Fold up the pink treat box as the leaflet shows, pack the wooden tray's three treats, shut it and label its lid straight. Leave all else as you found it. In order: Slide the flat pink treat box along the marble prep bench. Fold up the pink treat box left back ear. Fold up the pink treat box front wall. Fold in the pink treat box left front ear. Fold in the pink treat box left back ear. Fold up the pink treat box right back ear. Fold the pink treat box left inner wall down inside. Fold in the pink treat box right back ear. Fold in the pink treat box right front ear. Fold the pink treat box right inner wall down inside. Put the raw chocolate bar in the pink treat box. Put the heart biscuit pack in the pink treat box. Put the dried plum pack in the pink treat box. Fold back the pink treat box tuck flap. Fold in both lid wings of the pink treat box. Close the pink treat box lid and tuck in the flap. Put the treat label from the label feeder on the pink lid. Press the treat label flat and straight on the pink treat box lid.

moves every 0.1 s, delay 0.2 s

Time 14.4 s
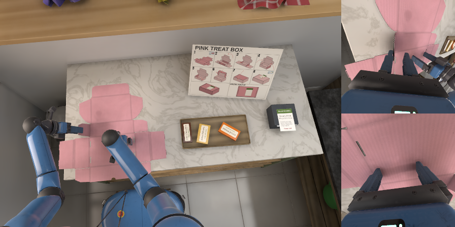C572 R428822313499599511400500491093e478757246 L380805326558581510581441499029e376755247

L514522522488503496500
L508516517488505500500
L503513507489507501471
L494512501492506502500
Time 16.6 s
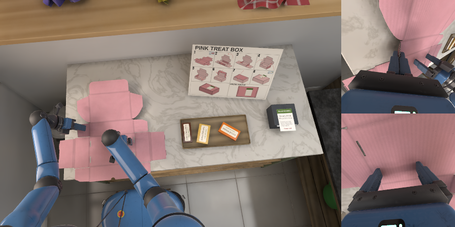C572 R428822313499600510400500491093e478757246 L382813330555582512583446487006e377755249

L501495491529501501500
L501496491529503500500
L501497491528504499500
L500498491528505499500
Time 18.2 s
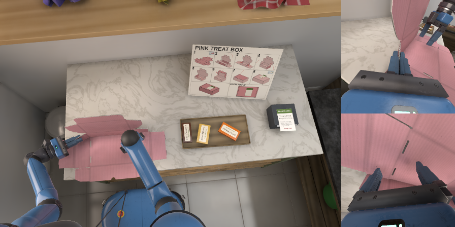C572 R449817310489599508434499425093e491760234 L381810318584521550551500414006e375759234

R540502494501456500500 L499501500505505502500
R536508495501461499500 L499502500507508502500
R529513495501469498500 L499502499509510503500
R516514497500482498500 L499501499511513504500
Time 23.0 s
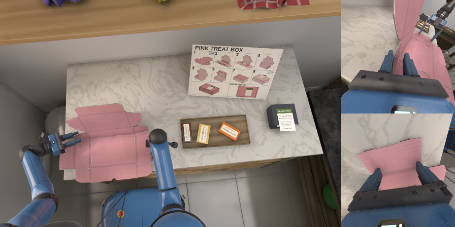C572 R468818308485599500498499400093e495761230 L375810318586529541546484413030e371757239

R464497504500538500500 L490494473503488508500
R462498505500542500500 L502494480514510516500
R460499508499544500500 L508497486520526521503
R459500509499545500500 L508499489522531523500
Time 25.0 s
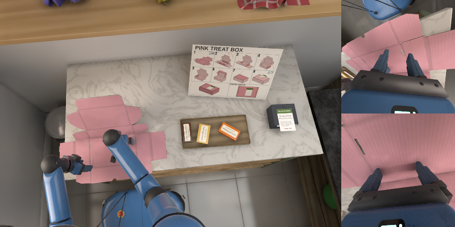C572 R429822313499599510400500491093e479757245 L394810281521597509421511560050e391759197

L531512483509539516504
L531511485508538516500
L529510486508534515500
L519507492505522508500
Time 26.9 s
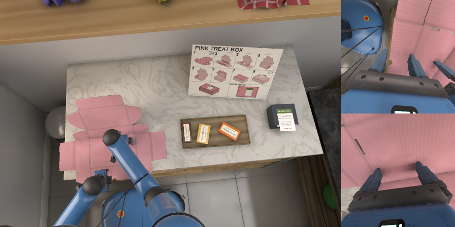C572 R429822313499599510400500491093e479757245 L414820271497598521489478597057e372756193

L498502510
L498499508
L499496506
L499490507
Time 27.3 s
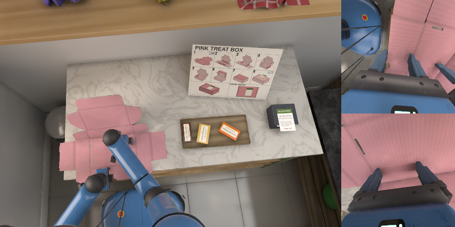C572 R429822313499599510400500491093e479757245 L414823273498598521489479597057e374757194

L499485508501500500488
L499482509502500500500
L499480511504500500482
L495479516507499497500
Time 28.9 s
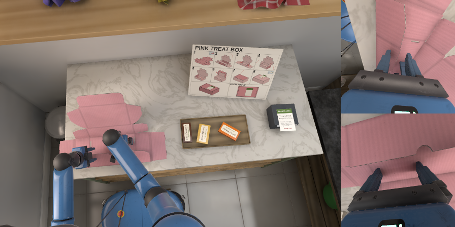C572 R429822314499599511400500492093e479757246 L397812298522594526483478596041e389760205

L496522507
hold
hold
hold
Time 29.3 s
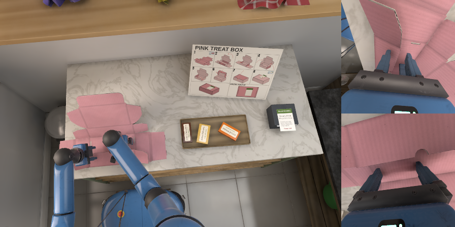C572 R429822314499599512400500492093e479757246 L397814299522595522483481597041e389760208

hold
L497516504501501501500
hold
hold
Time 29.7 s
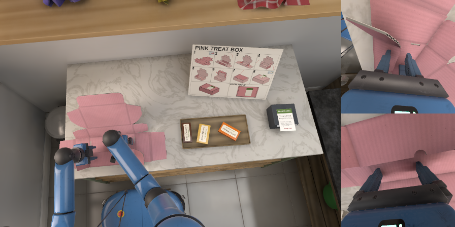C572 R429822314499599512400500492093e479757245 L397816300522595523483481597040e389761208

hold
hold
L496501503502501501500
L495491504504502501500
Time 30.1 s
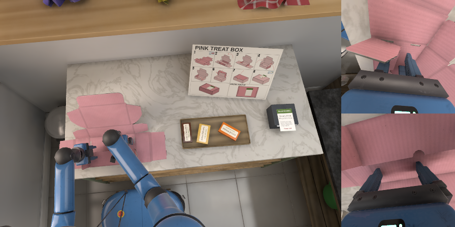C572 R429822314499599512400500492093e479757246 L397816300522595523483481597040e389761208

L496484500505501502500
L499480492505500502500
L500478483
L498479476501498502495
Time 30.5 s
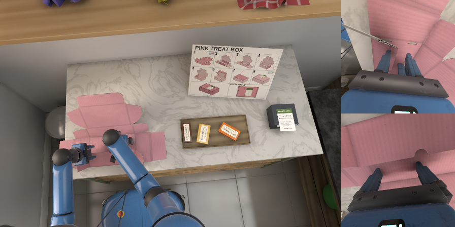C572 R429822314499599511400500492093e479757245 L395811300521594527485476596040e390760203

L495482470497489501500
L493486467494480499489
L493494475494475497500
L494502484494473496495
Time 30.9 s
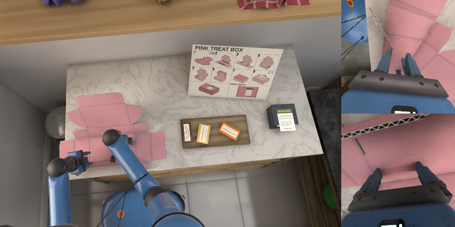C572 R429822314499599511400500492093e479757245 L394802288516594528474476594029e391757191

L495505488495473496500
L496505488495473496494
L496504489495473495500
L495504489495473495495
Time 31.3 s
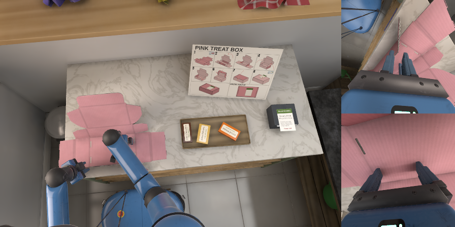C572 R429822314499599511400500492093e479757245 L392802279511596527437486576018e391755184

L495504489495473495500
L495504488495473496495
L495504488496473496500
L495505489495473495494
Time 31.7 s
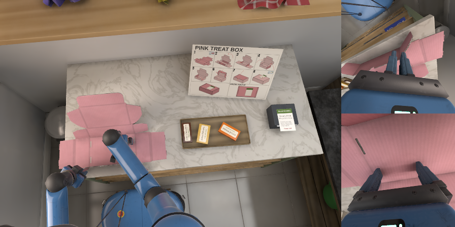C572 R429822314499599511400500492093e479757245 L390803273508597523411496545007e391753180

L495509491494473496500
L495514494492475498500
L494526502488483500500
L491534512486491503500
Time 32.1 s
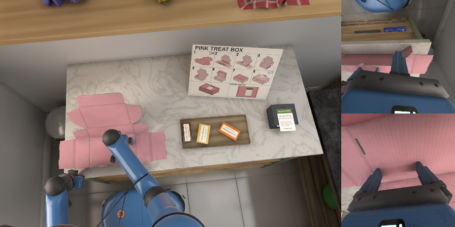C572 R429822314499599511400500492093e479757245 L388806268504598518400504505000e392752179

L485526521489496503500
L480514527493499502500
L482507533
L490503537
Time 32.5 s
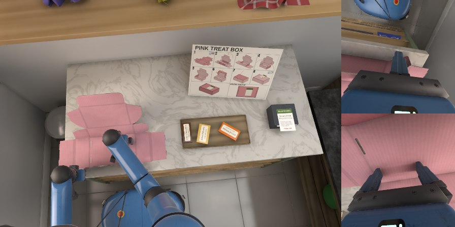C572 R429822314499599511400500492093e479757245 L382817274500600502400500491000e391758196

L502499536
L513497535
L524497529
L532499520
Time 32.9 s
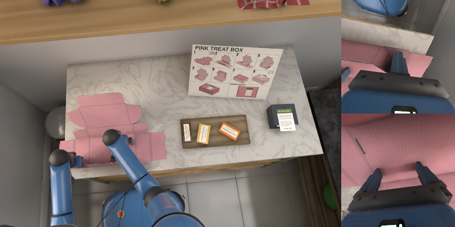C572 R429822314499599511400500492093e479757245 L380818288500600500400500491000e389761211

L535500507
L535501497
L529503489
L520503486
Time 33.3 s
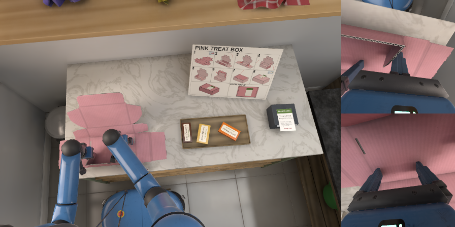C572 R429822314499599511400500492093e479757245 L394817295499600500400499491000e388761215

L511502491
hold
hold
hold
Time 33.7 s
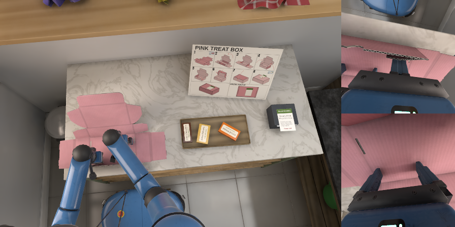C572 R429822314499599511400500492093e479757245 L402818290499600501400499491000e387761212

L499493512500500499500
L497484522501500498500
L492472520505500497500
L485464513509499494500
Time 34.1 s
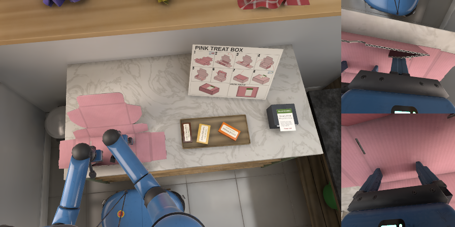C572 R429822314499599511400500492093e479757245 L401814294501600501400501491000e388761215

L474466508510499492500
L464475507510499490500
L456489507508499489500
L452503510506499489500
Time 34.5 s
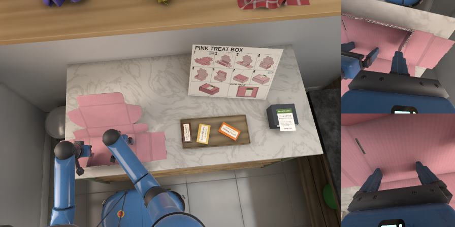C572 R429822314499599511400500492093e479757245 L391800298513598516401514491000e389761212

L455516519501500487500
L461524528497502484500
L469523536495503482500
L477518539494503482500
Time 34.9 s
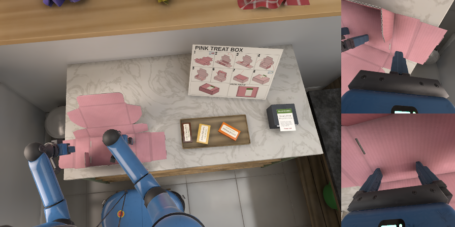C572 R429822314499599511400500492093e479757245 L371805305534592519407536492000e386761223

L485511538495503484500
L492507535496503486500
L497506533496503487500
L510510528497502490500
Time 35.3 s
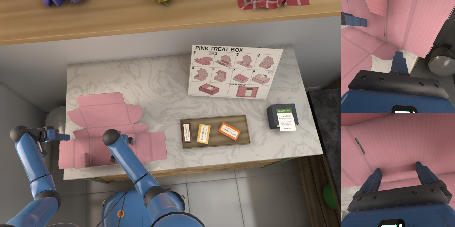C572 R429822314499599511400500492093e479757245 L364810321557581510419558493000e371754248

L523515519498501494500
L523510500500500499500
L515501482502498503500
L513496472503497506500
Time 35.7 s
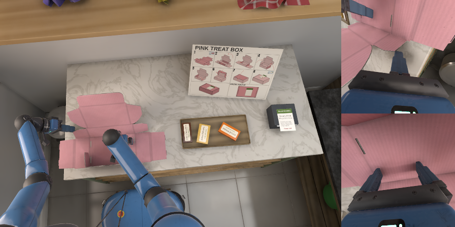C572 R429822314499599510400500492093e479757245 L371814329565575507425566494000e368750256

L514494471504496509500
L520495474506495510500
L526497479507495511500
L531501486507494512500
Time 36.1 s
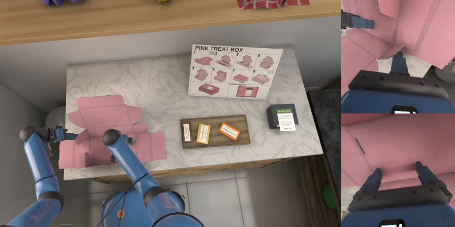C572 R429822314499599511400500492093e479757245 L378812317555582516418556493000e380759236

L533503493509494512500
L532506502511494513500
L530509510512494514500
L524510516512495512500
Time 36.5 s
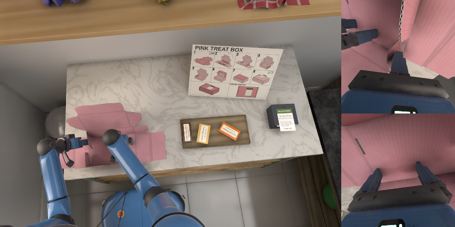C572 R429822314499599511400500492093e479757245 L391812313535588532409540492000e389761217

L517509518510496510500
L509506512506498506500
L503502504
L500494489
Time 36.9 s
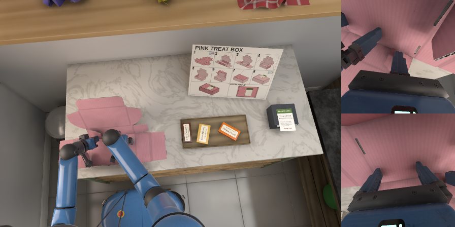C572 R429822314499599511400500492093e479757245 L399816319519586546404526491000e389761212

L500485474499501500500
L492477468493502500500
L482471470487503499510
L470471476484504500500
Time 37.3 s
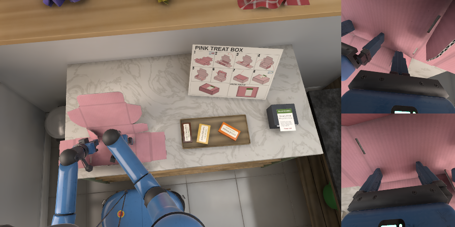C572 R429822314499599511400500492093e479757245 L398809309520588543404526491000e389760205

L459475481483504502531
L448486489488503505500
L440497497493501508532
L437504499495501509500
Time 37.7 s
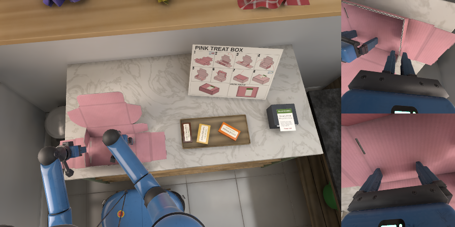C572 R429822314499599511400500492093e479757245 L381798300519595523403521491031e390761211

L437507500495501510510
L442515500493500509500
L447524500491500507495
L453533500489500506500
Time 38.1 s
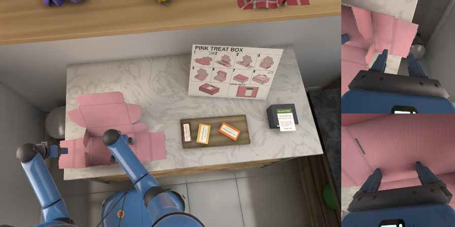C572 R429822314499599511400500492093e479757245 L355802299507599516401508491055e387761221

L459536499488500506500
L475524499492501504500
L491509501
L498502502499500501500
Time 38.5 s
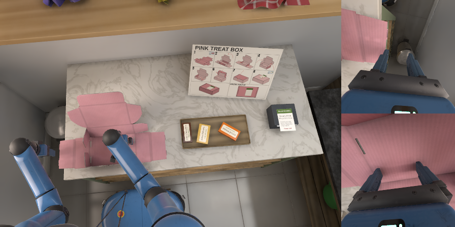C572 R429822314499599511400500492093e479757245 L339815297500600501400500491050e381760230

hold
hold
hold
R508496497501495501500
R516480497503489503500
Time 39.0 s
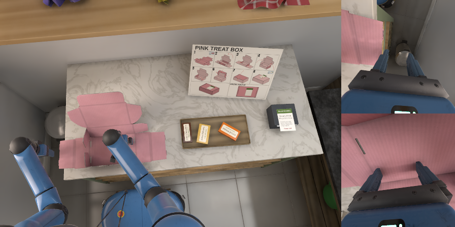C572 R429822314499599511400500492093e479757245 L338815298500600500400500491050e381760230

R530477499505478508500
R544486497505468511500
R550491496505464511500
R549493497505464511500
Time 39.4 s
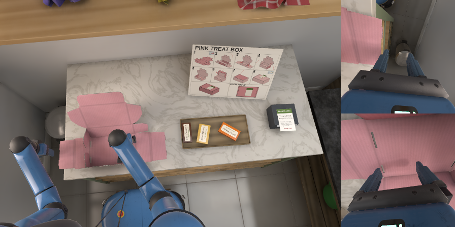C572 R439815313488598513406493467093e490760235 L338815298500600500400500491050e381760230

R546495499505465511500
R543495503506464512500
R537496507508464513500
R521497522512465516500
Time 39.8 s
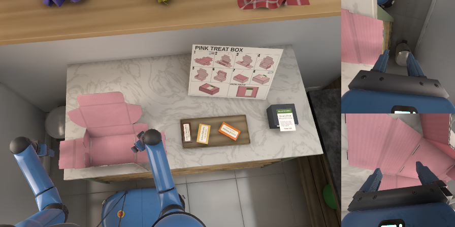C572 R460812312464593508439483422093e495761229 L338815298500600500400500491050e381760230

R504500536516467520500
R490503538516471520500
R480506530513477517500
R471510514508487509500
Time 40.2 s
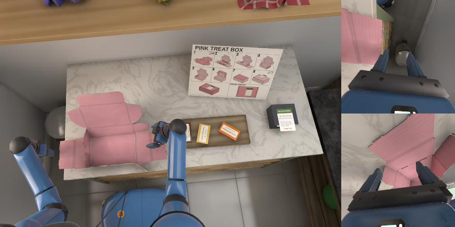C572 R466811323438578500490492401093e498758247 L338815298500600500400500491050e381760230

R465513498
R462514490501500500500
R465513489
R476514491
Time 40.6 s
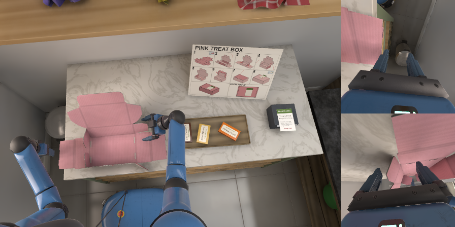C572 R453816328429571495508501400093e495757252 L338815298499600500400499491050e381760230

R487513495
R495511497
R497513497500500499487
R497513494
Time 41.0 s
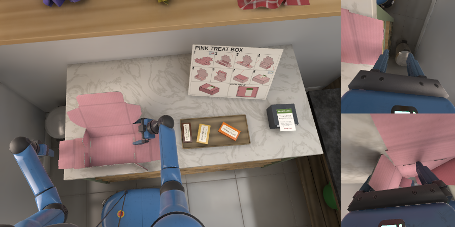C572 R445820325429570495508501400093e494757252 L339815298499600500400499491050e381760230

R499512492502501499473
R501512490
R502512490503500498484
R501512491
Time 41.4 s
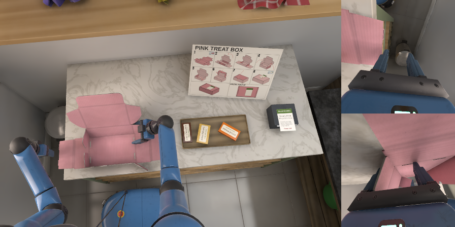C572 R444820323428569494507499400067e494757250 L338815298500600500400500491050e381760230

R501512491
hold
R500512496
hold
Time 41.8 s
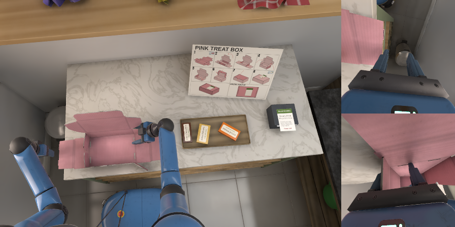C572 R444820320428570495507500400055e494758247 L338815298499600500400500491050e381760230

hold
L502508501
L503516500
L503517500
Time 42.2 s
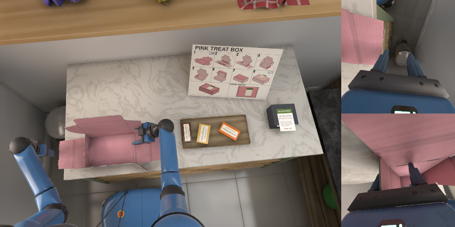C572 R444820320428570495507500400055e494758247 L338815298499600500400499491050e381760230

L502513501
L502509501
L503506502
L506504502
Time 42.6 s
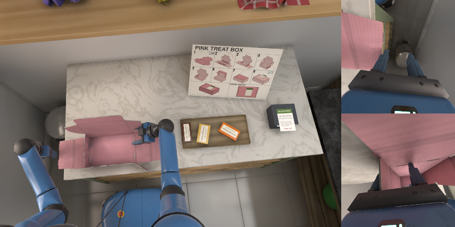C572 R444820320428570495507500400055e494758247 L339822297500600500400500491050e381760229

L508501502
L506500502
L504499502
L504496501
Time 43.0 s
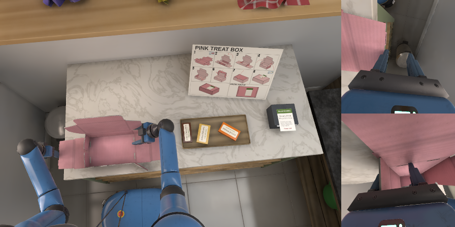C572 R444820320428570495507500400055e494758247 L342823297499600500400499491049e382760229

L504493501
L505488501
L507484502
L510483502
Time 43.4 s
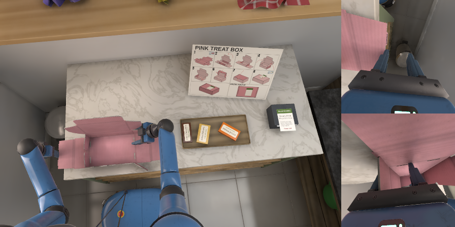C572 R444820320428570495507500400055e494758247 L342820297499600500400499491049e383760228

L512482502
L514484502
L513487502
L505488502
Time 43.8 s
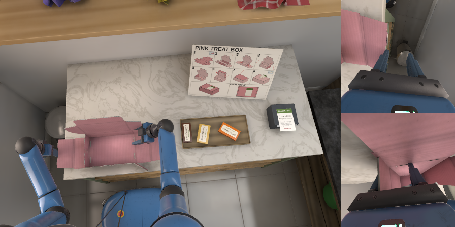C572 R444820320428570495507500400055e494758247 L345812298499600500400499491049e383760227

L494491501
L482510500
L475530500
L484534500
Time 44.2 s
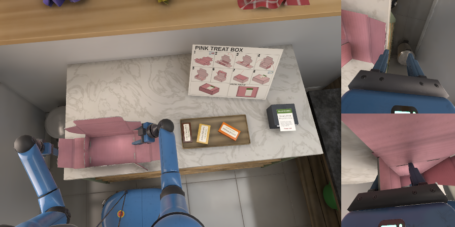C572 R444820320428570495507500400055e494758247 L345808298499600500400499491050e383760229

L497528501
L507516502502500499500
L513505502504500498500
L512497502505500494500
